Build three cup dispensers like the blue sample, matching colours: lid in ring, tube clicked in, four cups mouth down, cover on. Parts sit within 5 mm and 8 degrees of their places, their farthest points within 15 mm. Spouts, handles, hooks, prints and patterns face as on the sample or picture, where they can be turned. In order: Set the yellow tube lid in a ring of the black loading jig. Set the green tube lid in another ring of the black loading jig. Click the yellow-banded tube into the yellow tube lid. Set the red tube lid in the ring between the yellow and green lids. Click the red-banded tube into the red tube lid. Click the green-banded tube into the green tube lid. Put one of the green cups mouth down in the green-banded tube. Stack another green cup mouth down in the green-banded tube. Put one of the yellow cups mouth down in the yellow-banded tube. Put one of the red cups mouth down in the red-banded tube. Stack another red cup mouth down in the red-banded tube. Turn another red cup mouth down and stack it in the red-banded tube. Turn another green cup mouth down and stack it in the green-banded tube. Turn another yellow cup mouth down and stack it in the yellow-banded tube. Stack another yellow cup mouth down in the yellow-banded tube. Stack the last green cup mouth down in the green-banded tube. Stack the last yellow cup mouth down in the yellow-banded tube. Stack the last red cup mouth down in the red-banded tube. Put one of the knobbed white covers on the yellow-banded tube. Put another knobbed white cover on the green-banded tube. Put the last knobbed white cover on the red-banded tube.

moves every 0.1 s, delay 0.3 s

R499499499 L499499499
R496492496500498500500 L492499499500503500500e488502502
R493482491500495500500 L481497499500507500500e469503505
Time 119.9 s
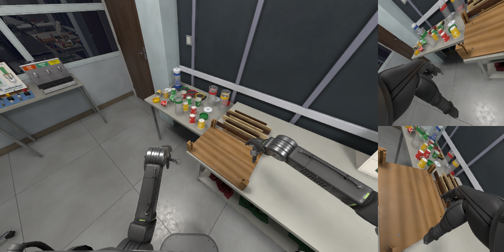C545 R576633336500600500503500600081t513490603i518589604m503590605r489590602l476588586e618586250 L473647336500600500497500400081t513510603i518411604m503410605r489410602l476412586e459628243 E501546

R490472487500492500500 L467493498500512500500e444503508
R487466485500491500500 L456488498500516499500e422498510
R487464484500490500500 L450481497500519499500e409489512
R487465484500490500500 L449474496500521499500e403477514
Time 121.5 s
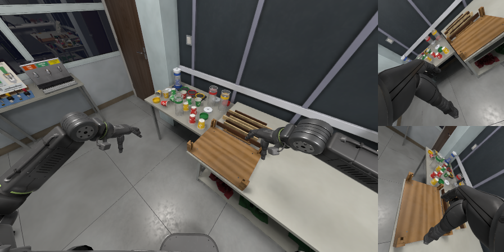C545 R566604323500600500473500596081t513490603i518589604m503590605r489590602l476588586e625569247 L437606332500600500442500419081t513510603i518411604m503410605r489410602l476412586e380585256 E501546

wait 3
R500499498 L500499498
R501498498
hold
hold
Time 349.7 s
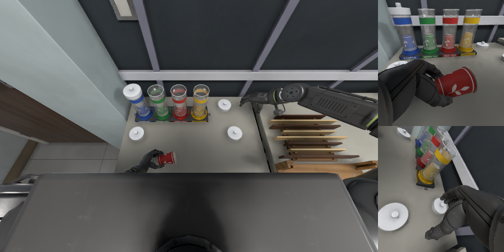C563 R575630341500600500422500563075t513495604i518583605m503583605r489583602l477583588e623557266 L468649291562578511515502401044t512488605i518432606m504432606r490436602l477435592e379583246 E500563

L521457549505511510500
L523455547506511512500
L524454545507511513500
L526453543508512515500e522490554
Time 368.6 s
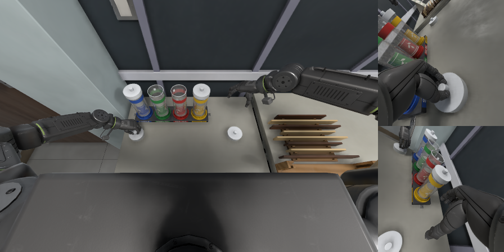C563 R555613340499600500422500563075t513496604i517583606m503583605r489583602l477583588e621549272 L423665324500600500403500476013t513474604i518450606m503448606r489455603l477453592e381570271 E500563

L502484498
L506469498
L516456495500500499500
L527449492500500498500t501487496m501506498
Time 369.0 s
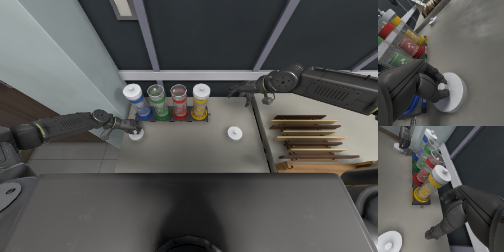C563 R555613340499600500422500563075t513496604i517583606m503583605r489583602l477583588e621549272 L423663324500600500403500476012t513474604i519451606m503448605r489456603l477454592e380569270 E500563

L534445489t501485496i498509497e491475491
L536444488499500498500t501483494m501507497e492475492
L535443487499500498500t502483494i499510496
L533442487499500498500
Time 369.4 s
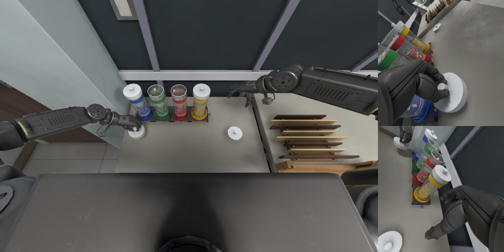C563 R555613340499600500422500563075t513496604i517583606m503583605r489583602l477583588e621549273 L433644321501600500403501476012t513474604i518451606m503448606r490456602l477455592e376561267 E500563

L531440487
L529440490
L528441501
L527446516500499500500
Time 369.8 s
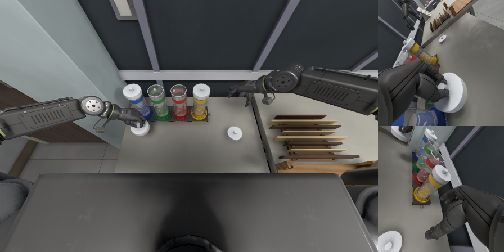C563 R555613340499600500422500563075t513496604i517583606m503583605r489583602l477583588e621549272 L443626318503600500403502476011t513473604i519452605m503448606r490456602l477455592e374554263 E500563

L524456534
L521467548500500501500e519490545
Re499497502 L516478558500500501500e525492550
L513485563e528494548
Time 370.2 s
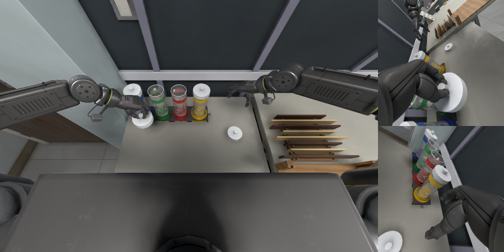C563 R555613341500600500422500563075t513496604i517583606m503583605r489583602l477583588e621549273 L452607322502600500403502475011t513473604i519452605m503448606r490456602l477455592e375550269 E500563

L510492565501499501500e532498547
L508498563
L505508551501500501500
L504515536501500501500
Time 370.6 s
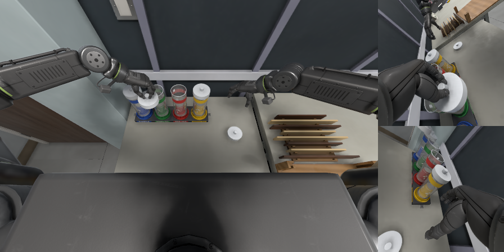C563 R555613340500600500422500563075t513496604i517583606m503583605r489583602l477583588e621548272 L458601346501600499403501475011t513473604i519452605m503448606r490456602l477455592e385548285 E500563

L501514519
L500508508
Lt502486496i498508497
L499501499t502489497i498507498
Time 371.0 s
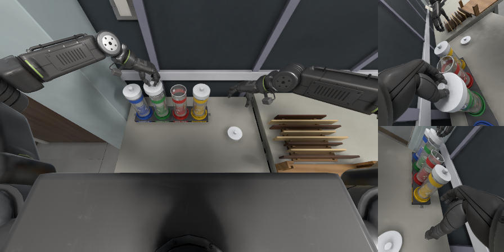C563 R555613340499600500422500563075t513496604i517583606m503583605r489583602l477583588e621548272 L459604358500600499403500475011t513473604i519452605m503448606r489456602l477455592e393550294 E500563

hold
Lm500506497
hold
L500501498
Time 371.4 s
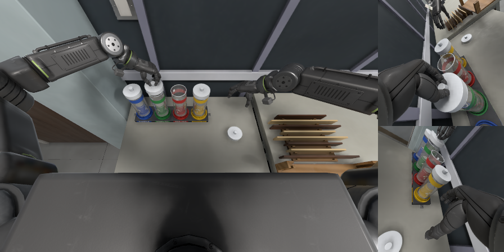C563 R555613340499600500422500563075t513496604i517583606m503583605r489583602l477583588e621548272 L459605359500600500403500475012t514474605i517451606m503448605r490456602l477455592e394551295 E500563

L500503497500500499500
L500504497
L500505498t500487496m501505498
L500505499500500499500
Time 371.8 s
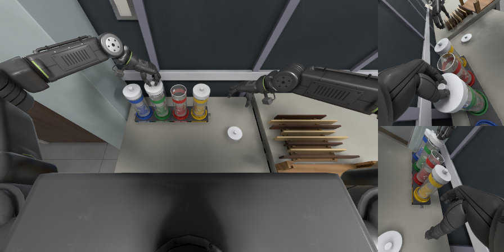C563 R555613340499600500422500563075t513496604i517583606m503583605r489583602l477583588e621548272 L459606358500600500403500475012t514474605i517451606m503449605r490456602l477455592e394551295 E500563

L500506499
L500506499
L500506498
L499506499
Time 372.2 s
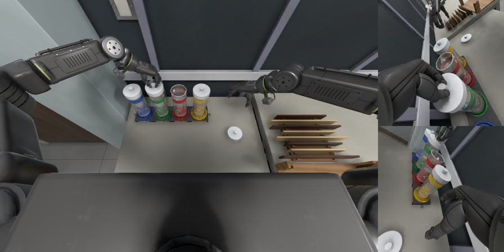C563 R555613340499600500422500563075t513496604i517583606m503583605r489583602l477583588e621548272 L459608358501600499403501475012t513474604i517451606m503448605r490456602l477455592e394552295 E500563

L499506499
L500506499
L500506499
L500506498
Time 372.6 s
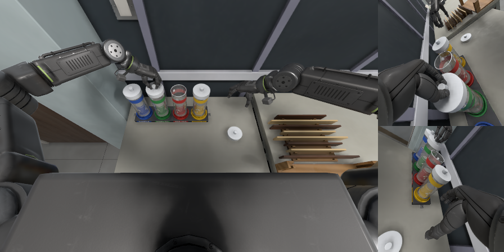C563 R555613340499600500422500563075t513496604i517583606m503583605r489583602l477583588e621548272 L459611358501600500403501475012t513474604i517451606m503448605r490456602l477455592e394553295 E500563

L500505498
L500505499
L500505499
L499506499
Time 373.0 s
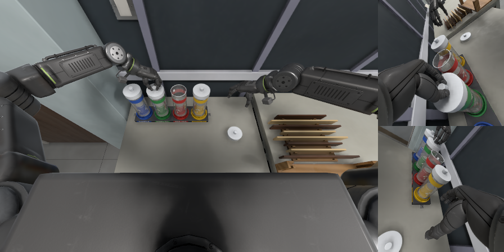C563 R555613340499600500422500563075t513496604i517583606m503583605r489583602l477583588e621548272 L459613358501600499403501475012t513474604i517451606m503448605r490456602l477455592e394555295 E500563

L500499499t501485495i500509497m500506498
Lt501484495
hold
hold
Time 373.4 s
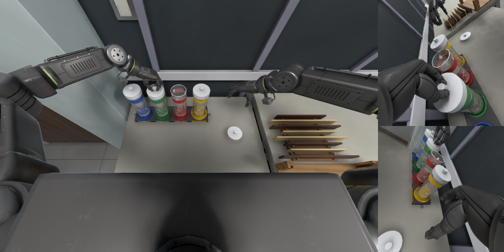C563 R555613340499600500422500563075t513496604i517583606m503583605r489583602l477583588e621548273 L459613359501600500403501475011t513474604i518452606m503448605r489456602l477455592e394555295 E500563

hold
hold
R501503497t500504500i500497500m501497500r500497500l500504498 L499499499t500489497i499506498m501505498
R502509494t500509500i500492500m501491500r500492500l500500501 Lt500497499i500502499m500502499
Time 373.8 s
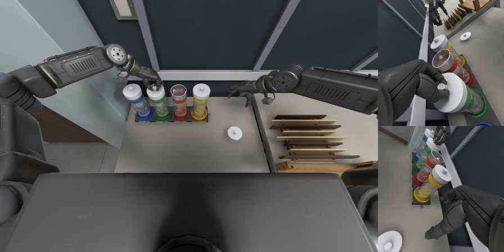C563 R555613340499600500422500563075t513496604i517583606m503583605r489583602l477583588e621548272 L459613358501600500403501475011t513474604i518452606m503448605r490456602l477455592e394555295 E500563

R506524489t500512500i500489500m500488500r500489500l500497502 L499498499t500501500i500499500m500499500r500499500l500499500
R510537484t500511500i500489500m500488500r500489500l500494503 Lt500501500i500499500m500499500r500498500l500498500
R515546478t500511500i500489500m500488500r500489500l500492503 L500497498t500501500i500498500m500498500r500497500l500497500
R519548474t500501500i500501500m500499500r500495500l500489502 L500496498t500502500i500498500m500497500r500497500l500497500
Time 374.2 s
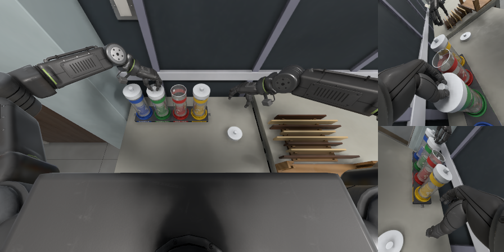C563 R556616339499600500422500563060t513503605i517576606m504576605r489576602l476584588e621549272 L459613358501600500403501475013t512475605i518451606m503447606r489456602l477454592e394555295 E500563

R520547473t500506500i500498500m500499500r500495500l500487502 L500487498500498500500t500506500i500491500m500494500r500492500l499492500
R520547473500499499500t500500499i500497500m500497500l500497501 L499478495500497500500t500502500i500495500m500498500r500492500l500494500
R516548476t500503500i500496500r500497500l500496500e499511499 L497476481500494500500t500505500i500492500m500495500r500489500l500489500
R512549480t500503500i500495500m500495500l501496500 L494482465500493499500t500509500i500490500m500491500r500488500l501485500
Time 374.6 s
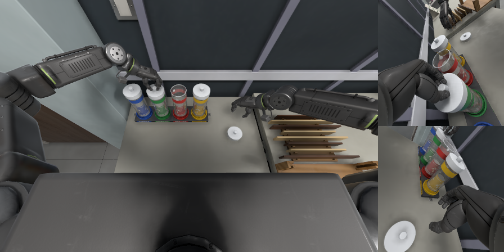C563 R562633331499600500422499563046t513511605i517570606m503569605r489567602l477571592e623554267 L459611358501600500403501474020t512478605i518448606m503444606r489452602l477450592e394554295 E500563

R507544487t500506500m500499500 L491494451499492498500t500514500i499485500m500485500r500484500l499482500
R502535492t501513498i500493499m500497499 L489504445499492498500t500518500i499483500m500483500r500482500l500482499
R500521497t500501500i500498500m500499500l500499500 L488514443499492498500t500518499i500482499m500482499r500481500l500484496e472500458
L487520444499492498500m500489499r500486499e475499458
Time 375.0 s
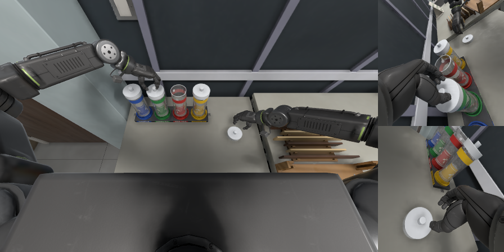C563 R567650324500600500422500562036t513515605i517564606m504563605r489564602l477566592e622558267 L457605349502600500406502467040t512487605i518435606m503434606r489437603l477433592e386550287 E500563

R500502499i500502500m500501500 L485527448499491499500i500493499e478502458
R500500499 L482533456499489500500t500502500
L480538474499487502500
L479540493500486503500
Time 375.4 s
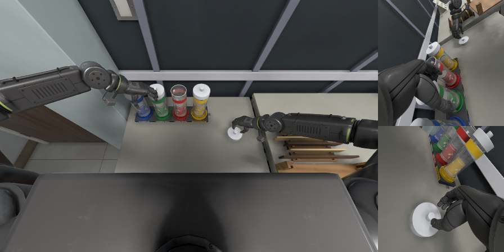C563 R567655324500600500422500562032t513517604i517562606m504562605r489564602l477565592e621561269 L453611330504600500410503457074t512504604i518418605m503418605r489418602l477418589e377550272 E500563

L484538505500487503500
L490533507500489502500
L497521504500493501500
L499510501
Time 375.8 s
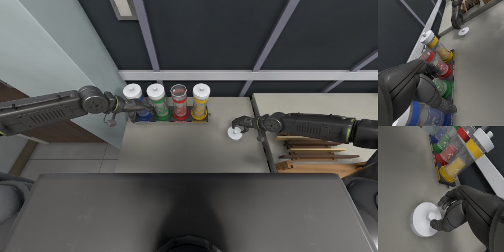C563 R567655324500600500422500562034t513516604i517562605m504563605r489564602l477565592e621561270 L446625325501600500418501443074t512504604i518417605m503417605r489417602l477417588e375554266 E500563

hold
hold
hold
hold
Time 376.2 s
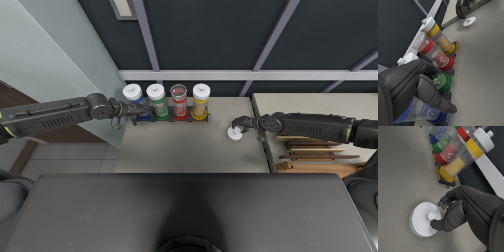C563 R567655324500600500422500562034t513516604i517562605m504563605r489564602l477565592e621561269 L445630326501600500421500438074t512504604i518417605m503417605r489417602l477417588e376556267 E500563

hold
hold
R500500500
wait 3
R499508499
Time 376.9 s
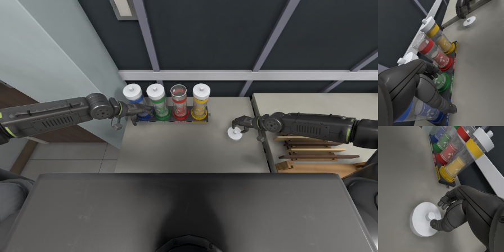C563 R567656324500600500422500562034t513516604i517562605m504563605r489564602l477565592e621561270 L445630326500600500421500438074t512504604i518417605m503417605r489417602l477417588e376556267 E500563

R499517499
R499522499e493515507
R499522499t500503500i500497500m500498500r500497500l500499500e493516506
R499515499t500505500i500495500m500495500r500494500l500496500
R500509498t500505500
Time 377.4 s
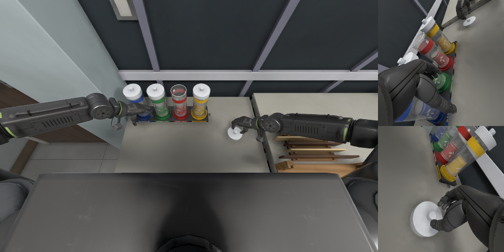C563 R567659324500600500422500562034t513516604i517562605m504563605r489564602l477565592e619563272 L445630326500600500421500438074t512504604i518417605m503417605r489417602l477417588e376556268 E500563

Rt500505500i500495500m500495500r500494500l500496500
Rt500504500i500495500m500495500r500494500l500496500
Rt500504500i500495500m500495500r500494500l500495500
Rt500504500i500495500m500495500r500494500l500495500
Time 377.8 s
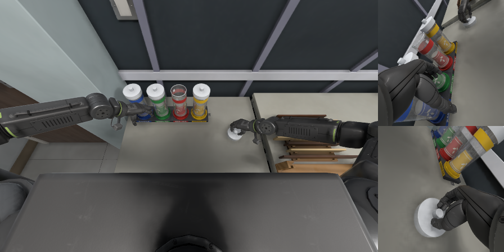C563 R567664324500600500422500562025t513521604i517558605m504559605r489558602l477561592e618566272 L445630326500600500421500438074t512504604i518417605m503417605r489417602l477417588e376556267 E500563

Rt500504500i500495500m500495500r500494500l500495500
Rt500499500i500499500m500495500r500494500l500495500
Rt500505498i500498499m500500499r500497500l500494500
Rt501513496i500495498m500499499
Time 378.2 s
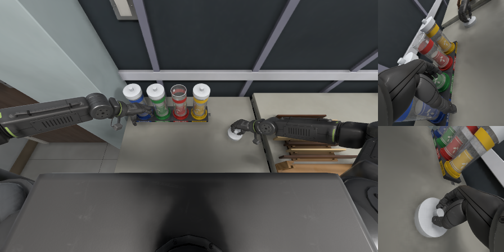C563 R567665324500600500422500562016t513524605i517552606m504553605r489550603l477555592e618566272 L445630326500600500421500438074t512504604i518417605m503417605r489417602l477417588e376556267 E500563

Rt501518494i500493497m500499498
Rt501512497i500494498m500497499
Ri500493498m500496498
R499497499
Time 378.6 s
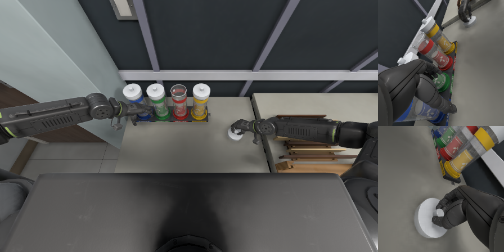C563 R567665324500600500422500562014t513526604i517552605m503553605r489547603l477550592e618566272 L445630326500600500421500438074t512504604i518417605m503417605r489417602l477417588e376556267 E500563

R499485499
R499469499
R499453500
R497442500t500511497m501495499
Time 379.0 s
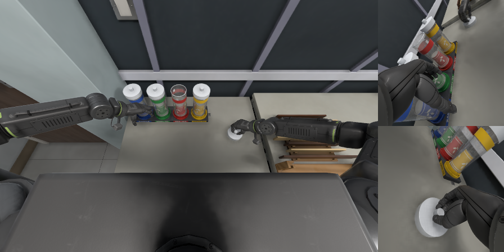C563 R567664324500600500422500562013t513527604i518552605m503553605r489547603l477549592e619565272 L445630326500600500421500438074t512504604i518417605m503417605r489417602l477417588e376556267 E500563

R494437501t500512496i499495498m501493498
R491435503t500513495m501492497
R487436505m500491496
R483438507i500495499m500490496r500498499l500498500
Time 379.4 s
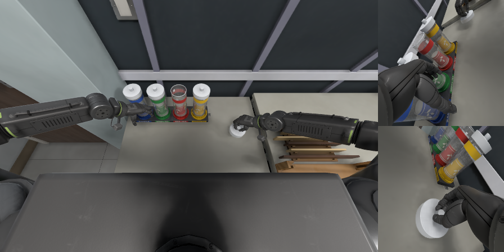C563 R566645324500600500422500562008t514530604i518547604m504554606r489547603l477549592e623558265 L445630326500600500421500438074t512504604i518417605m503417605r489417602l477417588e375556267 E500563

R475442510500500500500t499509497m500489496e499486507
R468447514501500500500t498509497e495487518
R459455518m501489496
R453462521t498511496r500499500l500499500
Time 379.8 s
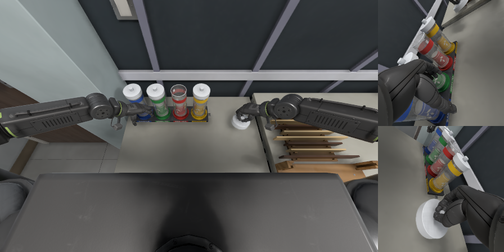C563 R560623327500600500422500562003t515532603i517544603m503553605r489546602l477548592e625552262 L445630326500600500421500438074t512504604i518417605m503417605r489417602l477417588e376556268 E500563

R449467522
R447469523501501501500
R446471522t496506498i500501500
R445472520t496507498i500499500e465488546
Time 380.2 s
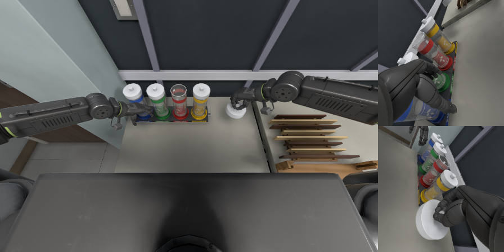C563 R547610333501600501422500562003t515532603i517543603m503553606r489546602l477547592e620549274 L445630326500600500421500438074t512504604i518417605m503417605r489417602l477417588e376556268 E500563

R444475520t496509497
R443478521t497512496i500497499
R442484522500500500500t497513495
R441488522t497514495i500497499m501489495r500499500l500499500
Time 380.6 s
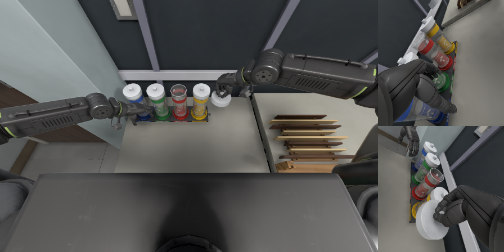C563 R526599342500600501422500563004t514530604i517542603m503552606r489545602l477546592e609545290 L445630326500600500421500438074t512504604i518417605m503417605r489417602l477417588e376556267 E500563

R440491523t497513495e446496535
R441496523e443496531
R446506522500501501500
R453518519
